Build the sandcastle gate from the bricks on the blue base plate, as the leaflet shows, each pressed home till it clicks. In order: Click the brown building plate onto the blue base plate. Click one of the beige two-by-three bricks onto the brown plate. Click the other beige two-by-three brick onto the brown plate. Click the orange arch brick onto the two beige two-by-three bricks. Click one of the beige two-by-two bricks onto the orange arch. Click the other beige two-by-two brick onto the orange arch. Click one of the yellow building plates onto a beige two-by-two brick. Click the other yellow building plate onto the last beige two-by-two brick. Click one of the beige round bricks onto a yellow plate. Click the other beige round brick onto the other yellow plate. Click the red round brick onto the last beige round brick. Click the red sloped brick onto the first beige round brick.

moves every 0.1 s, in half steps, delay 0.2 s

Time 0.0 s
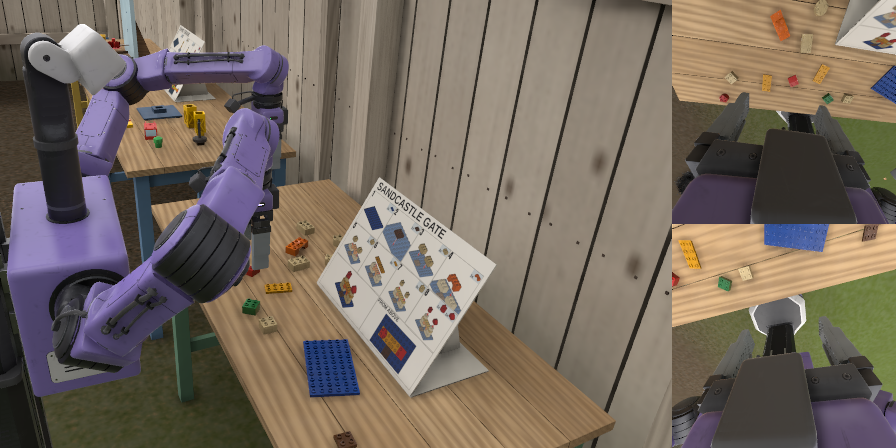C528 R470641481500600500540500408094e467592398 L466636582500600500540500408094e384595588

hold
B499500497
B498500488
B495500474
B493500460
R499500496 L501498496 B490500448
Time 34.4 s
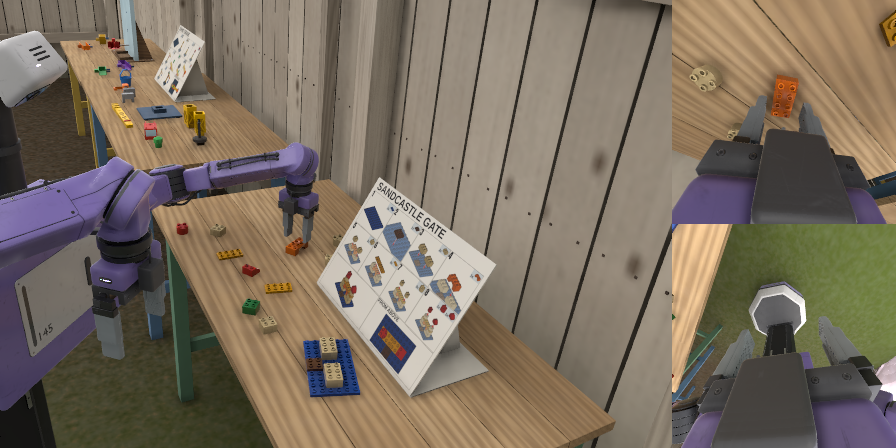C528 R436641421500600500472500404094e380592359 L485696598500600500413500550049e404661595

L499534497
L498534499
L500526500
L500518500e497514497
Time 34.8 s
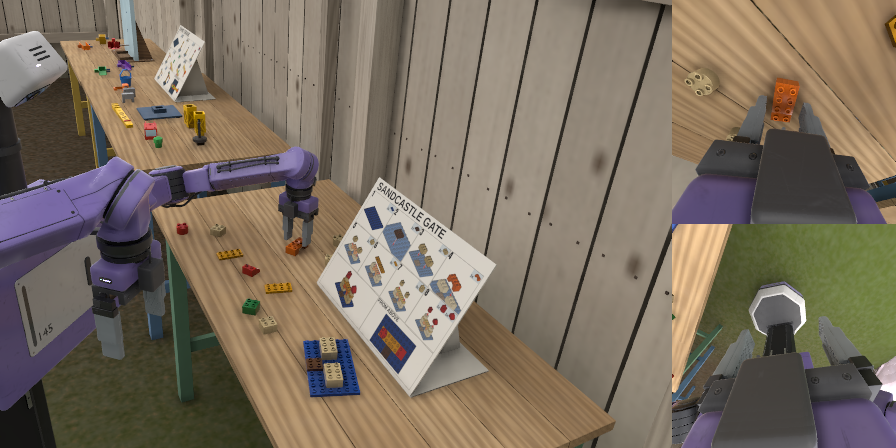C528 R436641421500600500472500404094e380592359 L485700598500600500414500551049e403662595

hold
L500504500
hold
L500500500500500500460
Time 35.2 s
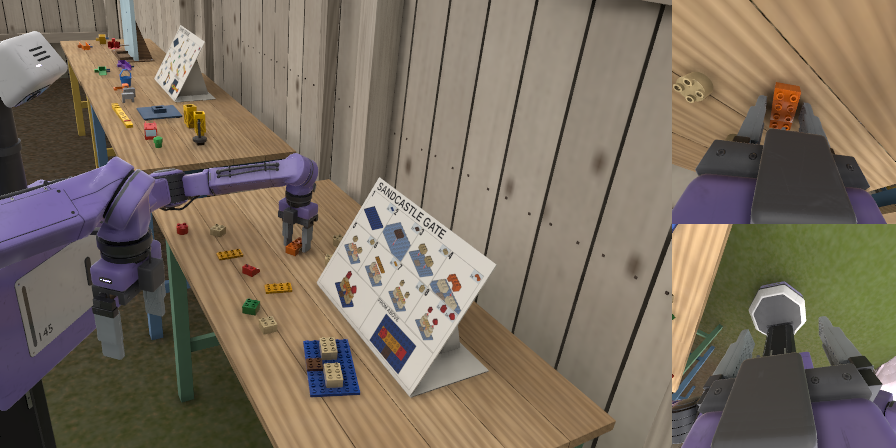C528 R436641421500600500472500404094e380592359 L485704598500600500414500551049e403664595

L500500500500500500460
L500500500500500500460
hold
hold
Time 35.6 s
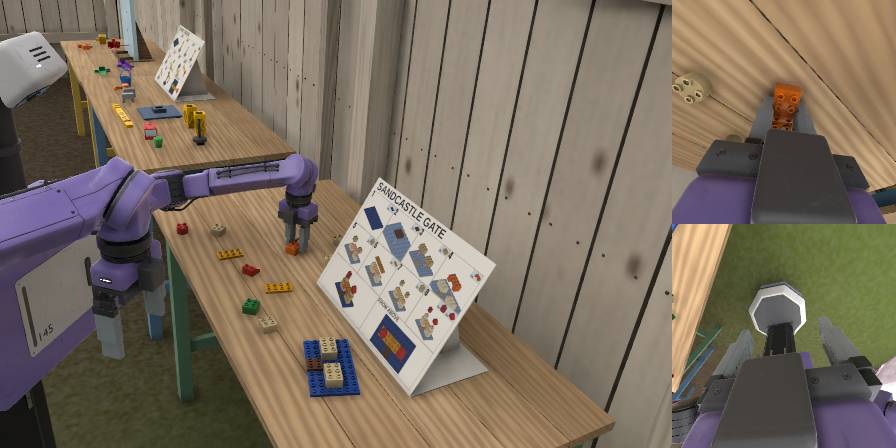C528 R436641421500600500472500404094e380592359 L485704598500600500414500551031e403664595

hold
L501476492500496500500
L504454482500492500500
L510438455500488500500
L514442426500486500500
L520456399500482500500
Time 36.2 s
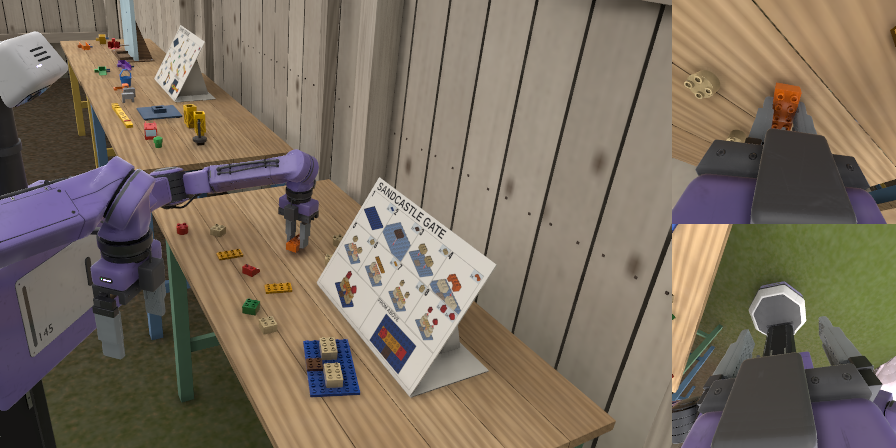C528 R436641421500600500472500404094e380592359 L486698595500600500412500547031e404661595

L524472383500480500500
L525484375498480499500
L525490373498482499500
L526494371498480499500
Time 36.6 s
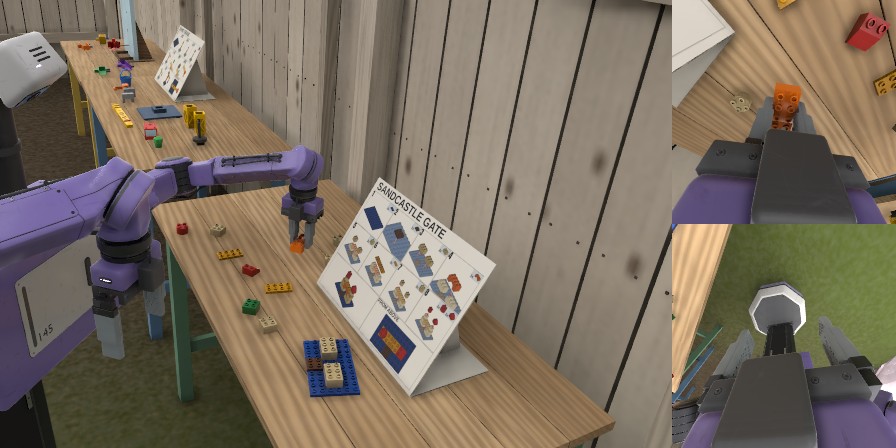C528 R436641421500600500472500404094e380592359 L489692579500600501408500538031e408656596

L526496371497480501500
L526496371497480501500
L526496371498480499500
L528496372500480500500
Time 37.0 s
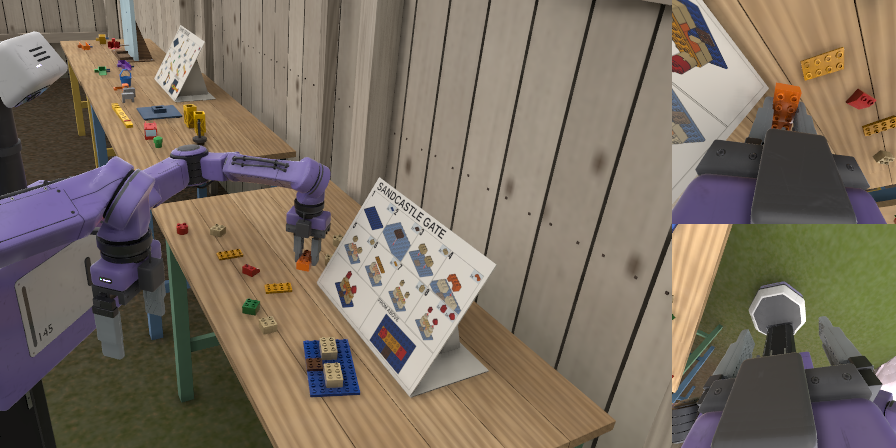C528 R436641421500600500472500404094e380592359 L494691553500600500403499525031e421644593

L528496372500480500500
L528498372498480499500
L528496372498480499500
L526496371499480497500
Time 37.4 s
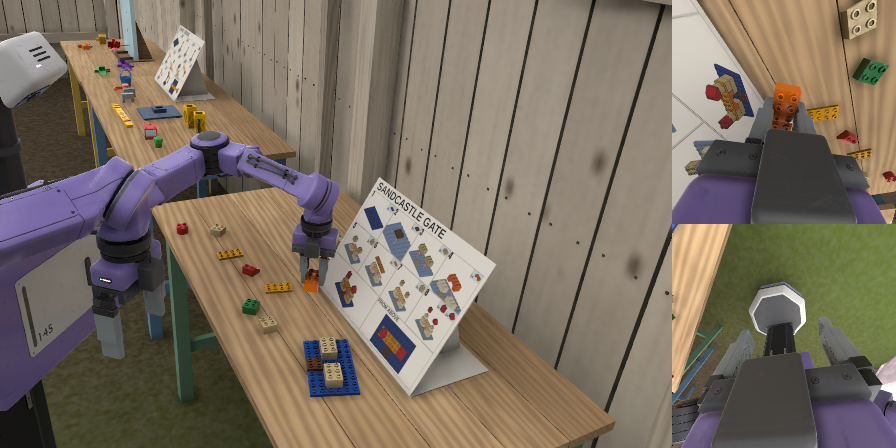C528 R436641421500600500472500404094e380592359 L499690531499600501401499513031e436633585

L528496372498480499500
L528498372499480497500
L528498372498480499500
L527500374499482497500e558474400
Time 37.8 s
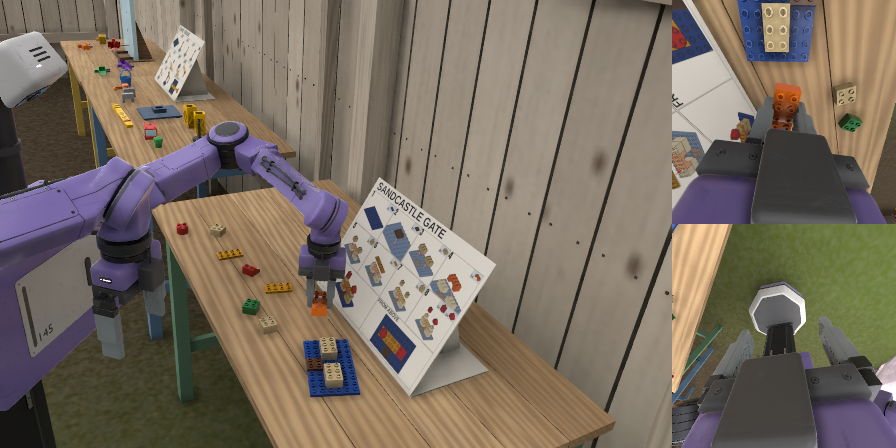C528 R436641421500600500472500404094e380592359 L503690511499600501400499502031e446625574

L526504382498482499500e550486403
L522514404499484497500
L517522432498488499500
L510522461
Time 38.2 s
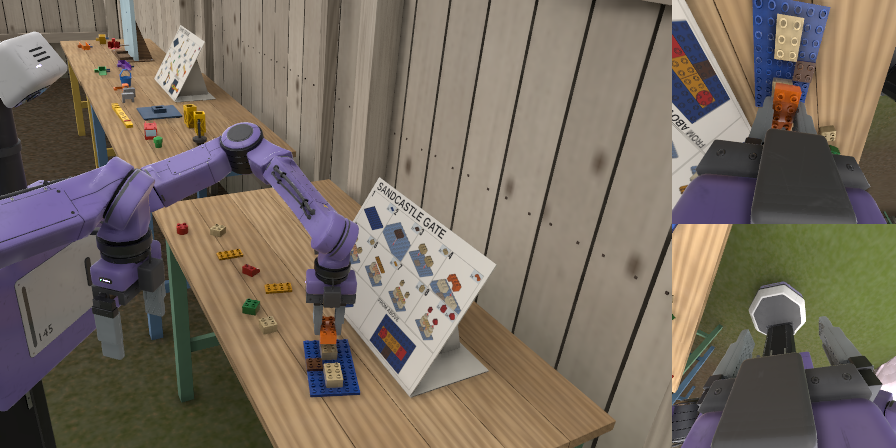C528 R436641421500600500472500404094e380592359 L507691487499600501401499490031e459619553

L507516486
L503510497
L502506501
hold
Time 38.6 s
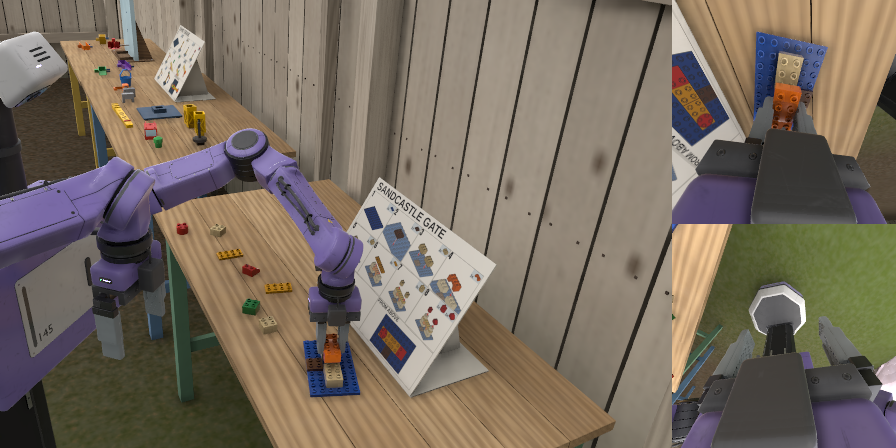C528 R436641421500600500472500404094e380592359 L509694482499600500401499487031e461620548

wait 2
L501502503
L501506503
L501508503
L500508500
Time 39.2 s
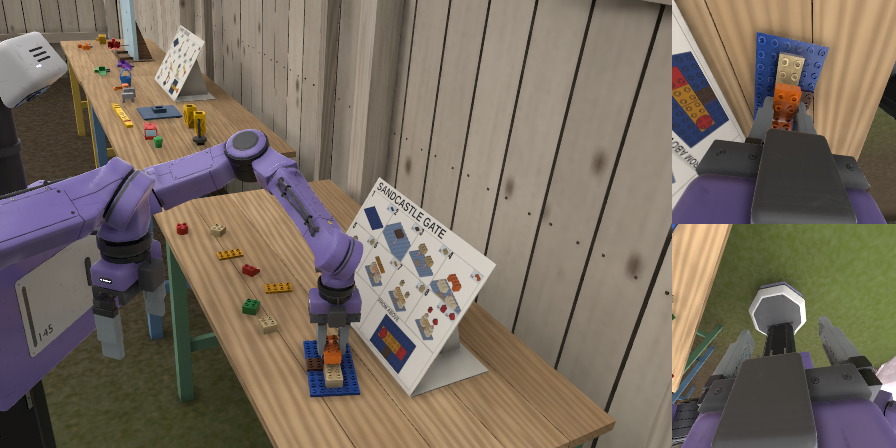C528 R436641421500600500472500404094e380592359 L509695482499600500401499487031e461620548

L500506500
hold
L500504500
L500504500
